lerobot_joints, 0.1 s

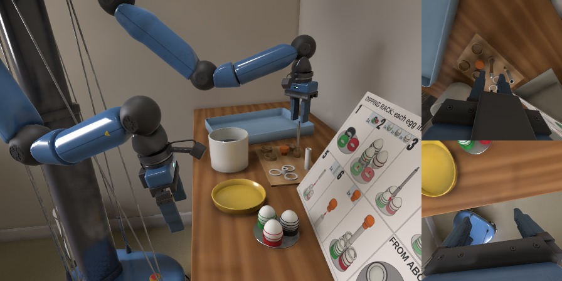R joints -22 18 94 5 -102 160, 533 -13 97, 13 14 -98, 69 -73 -1, 94. L joints 33 39 70 0 -109 42, 561 524 154, 0 0 -100, 96 -26 0, 30. Torso joints 751. Base. Camera 934 -320 463, -63 67 -39, 75 66 -7
{"right_j1.pos": -22.0, "right_j2.pos": 18.2, "right_j3.pos": 93.6, "right_j4.pos": 4.7, "right_j5.pos": -101.7, "right_j6.pos": 159.9, "right_grip.pos": 100, "left_j1.pos": 32.7, "left_j2.pos": 39.4, "left_j3.pos": 69.7, "left_j4.pos": 0.0, "left_j5.pos": -109.0, "left_j6.pos": 42.0, "left_grip.pos": 32, "t1.pos": 751.1, "forward.pos": 0.0, "left.pos": 0.0, "turn_left.pos": 0.0}

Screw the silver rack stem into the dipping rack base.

{"right_j1.pos": -22.0, "right_j2.pos": 18.2, "right_j3.pos": 93.6, "right_j4.pos": 4.7, "right_j5.pos": -101.7, "right_j6.pos": 159.9, "right_grip.pos": 100, "left_j1.pos": 32.7, "left_j2.pos": 38.3, "left_j3.pos": 66.6, "left_j4.pos": 0.0, "left_j5.pos": -104.7, "left_j6.pos": 42.0, "left_grip.pos": 32, "t1.pos": 751.1, "forward.pos": 0.1, "left.pos": 0.0, "turn_left.pos": 0.0}
